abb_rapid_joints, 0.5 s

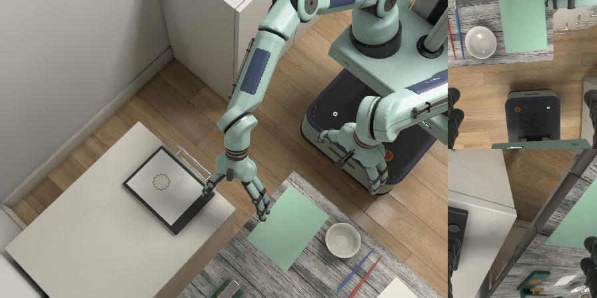R joints 2 48 15 65 -30 51 -111, 832 -106 75, 41 36 -84, -37 91 21, 152, tips 0 -92 177, 15 90 178, -15 90 178. L joints -37 36 -16 55 -51 121 70, 601 64 294, 0 0 -100, 0 -100 0, 152, tips 0 92 177, 15 -91 178, -15 -91 178. Torso joints 281. Camera 1092 110 1534, -23 -23 -95, -68 73 -1
T_ROB_R: MoveAbsJ [1.6,48.0,15.5,65.5,-29.9,51.2,-110.5], vmax, fine, tool0;
T_ROB_R: g_MoveTo 152.3;
T_ROB_R: Set_thumb [0.0,-91.8,176.7];
T_ROB_R: Set_index [15.2,90.2,178.2];
T_ROB_R: Set_middle [-15.2,90.2,178.2];
T_ROB_L: MoveAbsJ [-36.8,35.8,-16.4,55.1,-50.7,121.3,70.4], vmax, fine, tool0;
T_ROB_L: g_MoveTo 152.3;
T_ROB_L: Set_thumb [0.0,92.1,176.5];
T_ROB_L: Set_index [15.2,-90.6,178.0];
T_ROB_L: Set_middle [-15.2,-90.6,178.0];
Set_torso [281.2];

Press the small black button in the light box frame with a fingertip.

T_ROB_R: MoveAbsJ [2.3,49.2,15.4,67.6,-29.5,47.4,-109.3], vmax, fine, tool0;
T_ROB_R: Set_index [15.2,90.1,178.2];
T_ROB_R: Set_middle [-15.2,90.1,178.2];
T_ROB_L: MoveAbsJ [-36.8,35.9,-16.4,55.0,-50.7,121.3,70.3], vmax, fine, tool0;
